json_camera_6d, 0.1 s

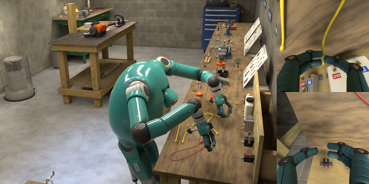R 358 278 1516, 39 91 14, 33 -28 90, 21, tips 0 -20 129, 12 18 130, -12 18 130. L 551 150 1912, 41 91 10, 74 -39 55, 2, tips 0 11 129, 12 -8 131, -12 -9 131. Base. Camera 954, -3 -92 -38
{"right": {"position": [0.358, 0.278, 1.516], "rotation": [-0.857, 0.309, 0.411, 0.330, -0.281, 0.901], "gripper": 0.021, "thumb": [0.000, -0.020, 0.129], "index": [0.012, 0.018, 0.130], "middle": [-0.012, 0.018, 0.130]}, "left": {"position": [0.551, 0.150, 1.912], "rotation": [-0.537, 0.150, 0.830, 0.737, -0.395, 0.548], "gripper": 0.002, "thumb": [0.000, 0.011, 0.129], "index": [0.012, -0.008, 0.131], "middle": [-0.012, -0.009, 0.131]}, "base": [0.000, 0.000, 0.000]}

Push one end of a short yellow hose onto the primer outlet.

{"right": {"position": [0.358, 0.278, 1.516], "rotation": [-0.858, 0.308, 0.411, 0.331, -0.280, 0.901], "gripper": 0.021, "thumb": [0.000, -0.020, 0.129], "index": [0.012, 0.018, 0.130], "middle": [-0.012, 0.018, 0.130]}, "left": {"position": [0.571, 0.127, 1.958], "rotation": [-0.653, 0.165, 0.739, 0.632, -0.419, 0.652], "gripper": 0.000, "thumb": [0.000, 0.002, 0.124], "index": [0.012, 0.000, 0.126], "middle": [-0.012, 0.000, 0.126]}, "base": [0.000, 0.000, 0.000]}
